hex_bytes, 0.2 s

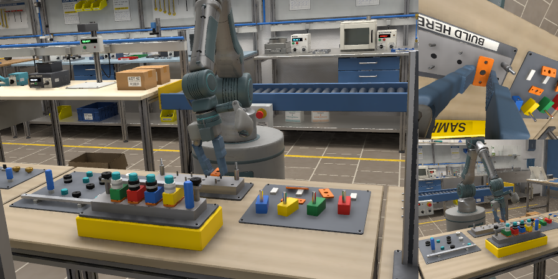R 6 436 1329, 18 98 -6, 92 -19 -34, 26. Base. Camera 496, -2 25 97, 100 6 0

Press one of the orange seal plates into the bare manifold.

8057FB8017DB810803CC7800800800
